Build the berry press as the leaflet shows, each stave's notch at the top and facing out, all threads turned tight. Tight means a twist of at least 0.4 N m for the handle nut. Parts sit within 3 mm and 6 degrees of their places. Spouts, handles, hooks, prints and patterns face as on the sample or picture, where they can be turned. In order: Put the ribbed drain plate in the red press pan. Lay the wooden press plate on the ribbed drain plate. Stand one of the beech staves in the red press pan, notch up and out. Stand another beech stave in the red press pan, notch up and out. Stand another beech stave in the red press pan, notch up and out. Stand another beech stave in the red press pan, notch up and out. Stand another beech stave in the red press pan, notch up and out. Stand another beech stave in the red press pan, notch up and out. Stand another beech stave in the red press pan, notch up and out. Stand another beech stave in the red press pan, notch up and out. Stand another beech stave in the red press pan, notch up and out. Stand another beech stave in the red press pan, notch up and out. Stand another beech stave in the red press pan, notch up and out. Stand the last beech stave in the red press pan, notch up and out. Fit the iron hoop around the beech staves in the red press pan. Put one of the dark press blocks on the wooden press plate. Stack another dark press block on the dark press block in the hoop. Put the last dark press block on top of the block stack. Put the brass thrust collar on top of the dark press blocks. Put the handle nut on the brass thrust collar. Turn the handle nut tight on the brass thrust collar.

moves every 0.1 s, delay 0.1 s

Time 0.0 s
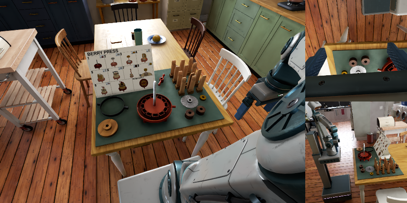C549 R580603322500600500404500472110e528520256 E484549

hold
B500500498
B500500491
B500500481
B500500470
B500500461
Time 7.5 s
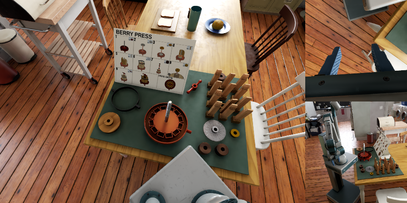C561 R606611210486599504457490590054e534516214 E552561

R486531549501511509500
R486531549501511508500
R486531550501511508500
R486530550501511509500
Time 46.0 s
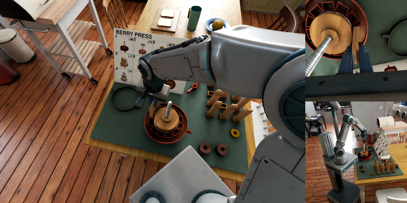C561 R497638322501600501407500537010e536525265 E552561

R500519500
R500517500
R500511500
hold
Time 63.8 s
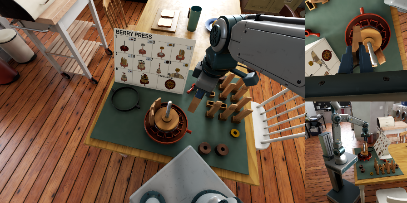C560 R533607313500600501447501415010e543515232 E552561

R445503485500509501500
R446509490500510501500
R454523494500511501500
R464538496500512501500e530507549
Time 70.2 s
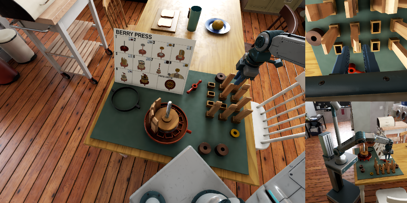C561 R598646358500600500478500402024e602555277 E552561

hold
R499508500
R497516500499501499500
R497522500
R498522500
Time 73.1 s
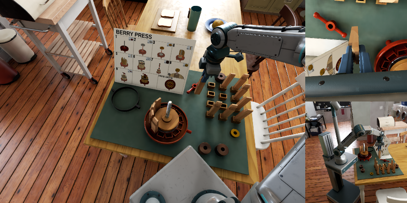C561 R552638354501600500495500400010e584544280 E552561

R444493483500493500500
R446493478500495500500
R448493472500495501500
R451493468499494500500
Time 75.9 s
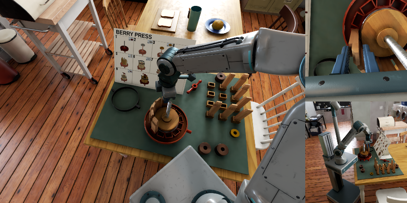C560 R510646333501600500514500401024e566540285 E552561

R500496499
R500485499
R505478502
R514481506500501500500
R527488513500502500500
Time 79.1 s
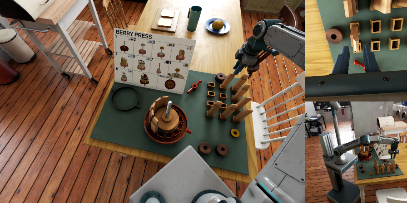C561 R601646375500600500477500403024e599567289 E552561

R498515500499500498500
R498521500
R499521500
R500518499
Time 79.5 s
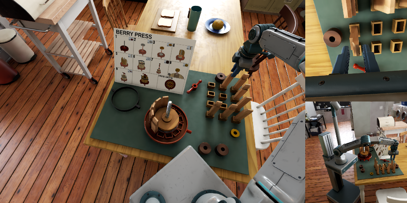C561 R601652374502600499477500403024e599568290 E552561

R500513500
R500507500
hold
hold
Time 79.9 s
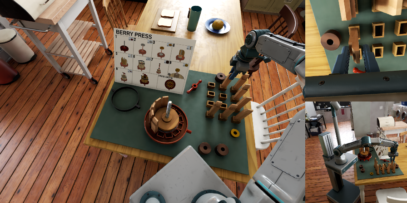C561 R601657374502600499477500403024e599571291 E552561

R500500500500500500476
hold
hold
hold
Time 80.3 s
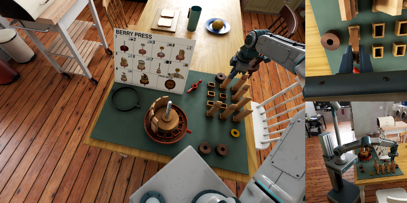C561 R601657375502600499477500403010e599571292 E552561

R500498499
R500488499
R500476499
R499468499
R496470497
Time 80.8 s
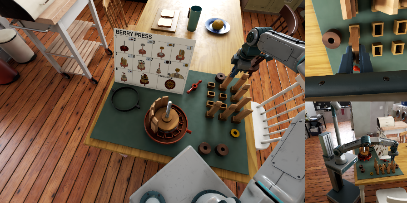C561 R601653374502600500477500403010e599569291 E552561

R484476492
R469483484
R456487478500502500500e492472484
R451489474500503500500
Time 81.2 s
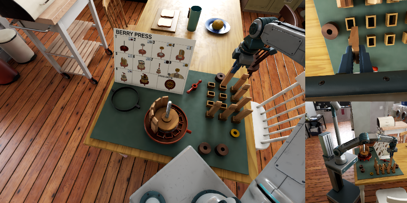C561 R595643371502600500477500403010e596561287 E552561

R449491473500504500500
R448492472500503500500
R447493472500503501500
R448493473500503501500
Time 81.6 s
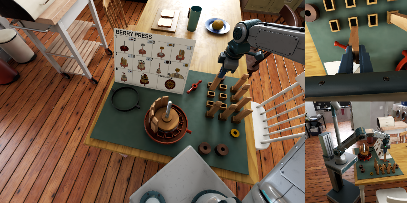C561 R574639360502600500472501404010e590548280 E552561

R449493473500503500500
R448493473500503500500e479481491
R448493472
R448494472499503501500
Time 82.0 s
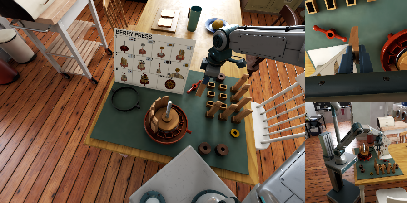C561 R553637349502600501468502405010e581539276 E552561

R448494472499503500500
R448495473500504500500
R452496474
R458497477
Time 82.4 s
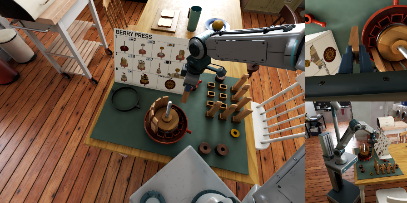C561 R532635338502600501464501407010e571533273 E552561

R471502485500501500500
R485507492
R495507497
hold
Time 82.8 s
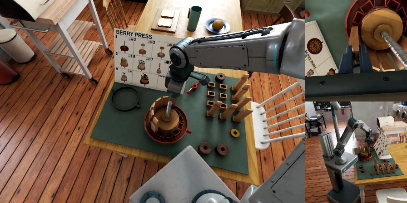C561 R519635331502600501462502407010e564530272 E552561

hold
hold
R500502501
R500505501
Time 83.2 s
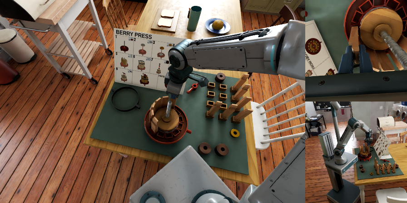C561 R519636331502600501462502407010e564531272 E552561

R500508500
R500511499
R500515499
R500519500
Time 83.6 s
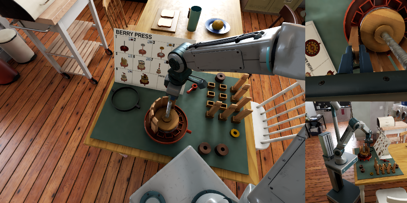C561 R519640331502600501463502407010e564532274 E552561

R500517501
R500511500e503507508
Re503504504
hold
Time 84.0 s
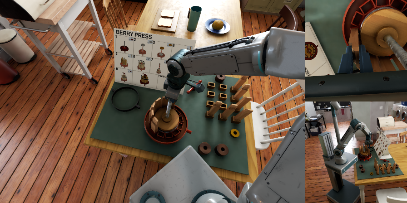C560 R519645332502600501462502407010e564534278 E552561

hold
hold
R501503500500500500514
hold
R500501500
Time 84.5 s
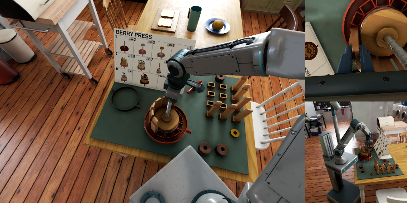C560 R519646332502600501462502407024e565535278 E552561

hold
R500493499
R500483500
R505475502
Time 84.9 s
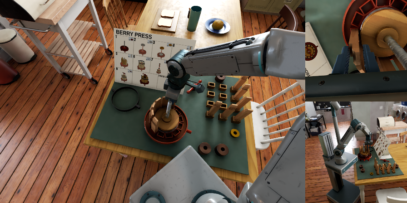C561 R519645331502600501462502407024e565535278 E552561

R514475506
R527479512500499501500
R540482516499497501500
R548484519
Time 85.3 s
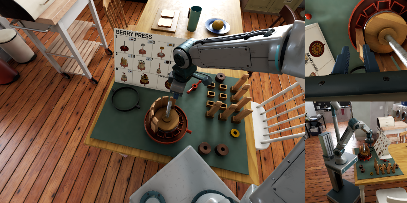C561 R524636334502600501463502407024e568532273 E552561

R551487521500498500500
R551491521500498500500
R552495521500498500500
R553499521500498500500
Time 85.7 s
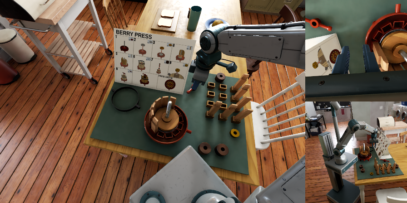C561 R544630342501600500466501406024e577533270 E552561

R552503522500498500500
R552506522501497500500
R552508521e525521508
R552509520500498500500
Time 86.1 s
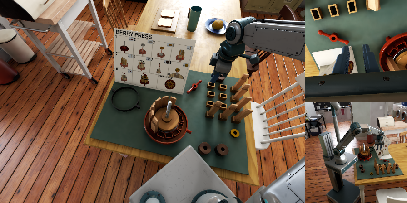C561 R565631351501600500469500405024e586539272 E552561

R551511521500498500500
R550513521500497500500
R550514520
R551514520501498500500
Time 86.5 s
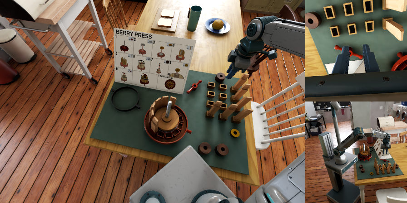C561 R586635359500600500473500404024e595549276 E552561

R551514521501497500500
R549514520
R547515519500498500500
R538515516
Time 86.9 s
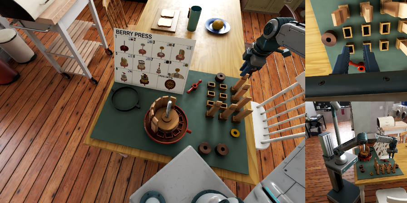C561 R607641367500600500476500403024e602561282 E552561

R525513510
R513509505
hold
R501501501
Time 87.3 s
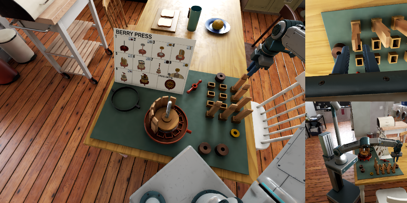C561 R618646372499600500477499403024e604570287 E552561

hold
hold
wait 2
R499500499
hold
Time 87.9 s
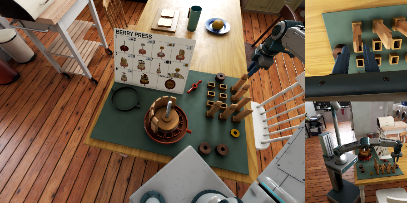C561 R619646372500600500477500403024e604571287 E552561

hold
hold
R499507501500499499500
R498515501499498498500
R498521501499498498500
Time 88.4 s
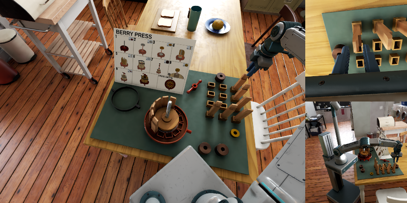C560 R618648372501600500478500402024e604571287 E552561

R500521501e504510502
R501518500
R501513499
R499507500
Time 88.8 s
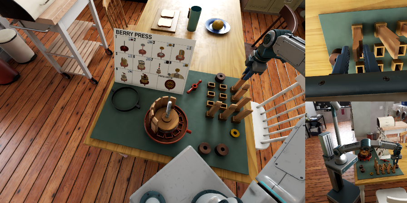C561 R618656373502600499479500402024e605575289 E552561

hold
R500500500
R500500499500500500476
hold
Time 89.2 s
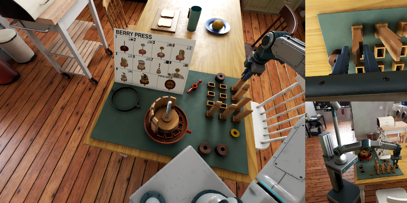C561 R618657373502600499479500402024e605575289 E552561

hold
hold
R500498500
R500488500
R500476500
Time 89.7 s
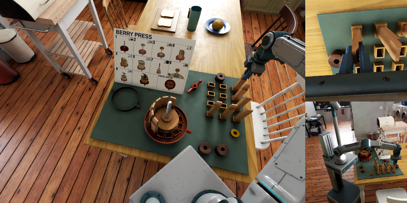C561 R618657372502600499479500402010e605575289 E552561

R500467500
R500464500
R500456501500501500500
R500449500
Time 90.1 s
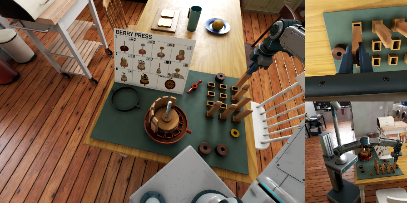C561 R618644373502600499479500402010e603570288 E552561

R499444498500501500500
R495445496500502500500
R483453489e492475486
R469464481500502500500
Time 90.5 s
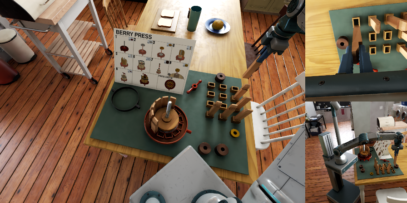C561 R616622372502600499476500403010e599562286 E552561

R459477473
R454487469500502501500
R451493468
R451494468499502501500
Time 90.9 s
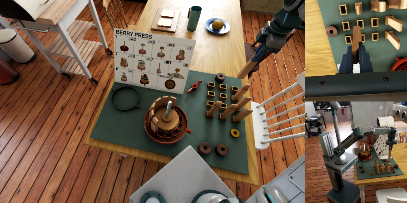C561 R600613361502600500474500403010e595548275 E552561

R451493469
R451493469500502500500e481474474
R452493469e480475474
R452494468500502501500
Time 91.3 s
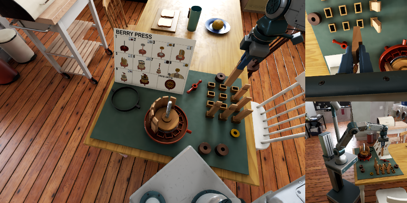C561 R580611348502600500472501404010e588535264 E552561

R452496469
R452499469499501500500
R452502469499501500500
R451506469500502500500
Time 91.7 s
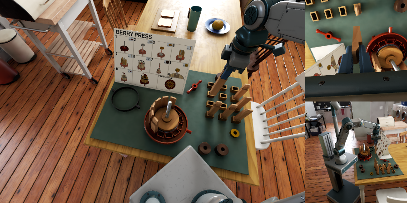C561 R560610335502600500470500405010e577526254 E552561

R452509469500502501500
R452510469
R453510469499501501500
R453510469500502500500
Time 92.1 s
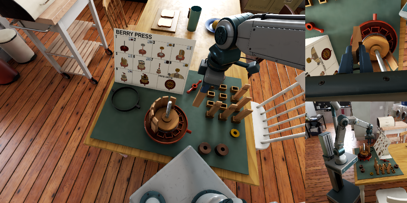C561 R541614322501600500468500405010e565520247 E552561

R452510469500502500500
R452511468
R453512469499501500500
R455515470499502500500
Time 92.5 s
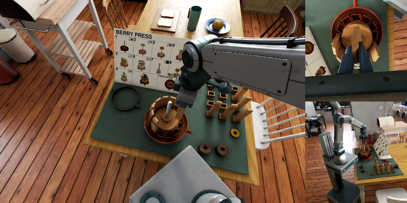C561 R521618310502600500466501406010e553517240 E552561

R461526475500502501500
R471536481500502501500
R484538489
R494531496
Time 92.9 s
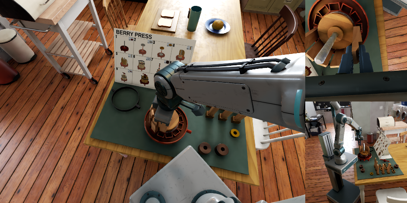C561 R507630300501600500463501407010e552518245 E552561

R499518499500501500500
hold
hold
hold
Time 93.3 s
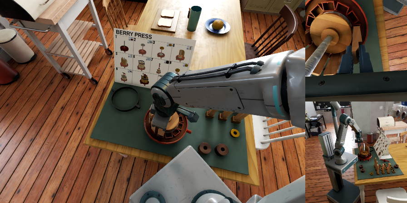C561 R506636300501600500462500407010e553520254 E552561

hold
R500502500e504502504
R500505500
R500508500
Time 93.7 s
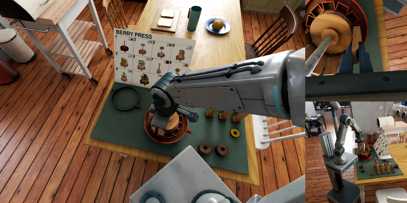C560 R506637300501600500462501407010e554520254 E552561

R500510500
R500515499
R501519500
R500517500
